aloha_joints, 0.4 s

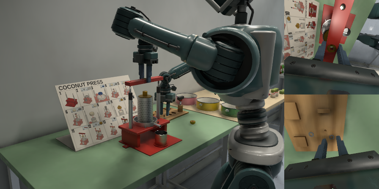R joints 80 66 -108 97 -98 64 128, 426 -374 40, 0 0 -100, -100 9 0, 27. L joints 110 1 -99 84 -69 85 -30, 414 -76 288, 0 0 -100, -94 35 0, 32. Torso joints 437. Base. Camera -38 929 485, 41 -88 -24, -91 -42 0
[1.924, 0.020, -1.719, 1.459, -1.205, 1.477, -0.530, 0.29, 1.401, 1.153, -1.881, 1.691, -1.708, 1.121, 2.243, 0.25, 0.437, 0.000, 0.000, 0.000]

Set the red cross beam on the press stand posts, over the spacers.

[1.897, 0.019, -1.740, 1.472, -1.230, 1.449, -0.521, 0.21, 1.400, 1.153, -1.881, 1.692, -1.708, 1.121, 2.243, 0.25, 0.437, 0.000, 0.000, 0.000]
